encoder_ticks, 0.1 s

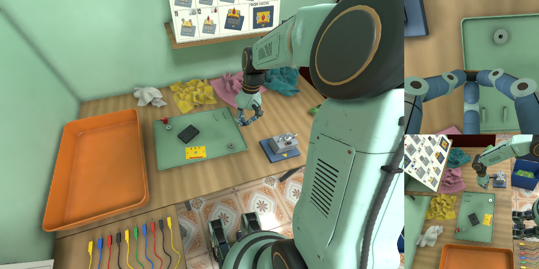R joints 5 18 100 0 60 -66, 428 -46 115, -15 -1 -99, 48 88 -8, 7, tips 0 -16 146, 12 8 147, -4 2 145. Torso joints 196. Base. Camera 47 197 633, 55 -10 -83, -18 -98 0
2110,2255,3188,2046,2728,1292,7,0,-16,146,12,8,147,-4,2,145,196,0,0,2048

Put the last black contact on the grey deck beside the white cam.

2194,2248,3183,2037,2755,1191,0,0,-13,145,10,4,145,-4,2,145,196,0,0,2048
